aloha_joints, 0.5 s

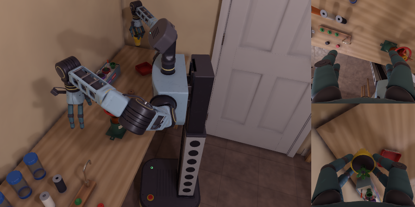R joints 124 92 -97 47 -109 109 -7, 268 -744 1042, 1 0 -100, -77 64 0, 42, tips 18 -29 131, 19 29 131, -19 29 131, -19 -29 131. L joints -18 134 44 100 -45 98 -52, 403 251 1195, 0 0 -100, 0 -100 0, 112, tips 19 66 131, 19 -66 131, -19 -66 131, -19 66 131. Torso joints 679. Base. Camera 85 948 1890, 2 -74 -67, -100 -3 1
[-0.314, 2.337, 0.774, 1.752, -0.792, 1.706, -0.911, 1.00, 0.019, 0.066, 0.131, 0.019, -0.066, 0.131, -0.019, -0.066, 0.131, -0.019, 0.066, 0.131, 2.160, 1.602, -1.688, 0.828, -1.909, 1.895, -0.129, 0.37, 0.018, -0.029, 0.131, 0.019, 0.029, 0.131, -0.019, 0.029, 0.131, -0.019, -0.029, 0.131, 0.679, 0.000, 0.000, 0.000]

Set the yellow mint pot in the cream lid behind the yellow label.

[-0.313, 2.336, 0.774, 1.752, -0.792, 1.707, -0.911, 1.00, 0.019, 0.066, 0.131, 0.019, -0.066, 0.131, -0.019, -0.066, 0.131, -0.019, 0.066, 0.131, 2.175, 1.530, -1.647, 0.755, -1.950, 1.936, -0.059, 0.24, 0.018, -0.022, 0.130, 0.019, 0.016, 0.128, -0.019, 0.016, 0.128, -0.019, -0.017, 0.128, 0.679, 0.000, 0.000, 0.000]
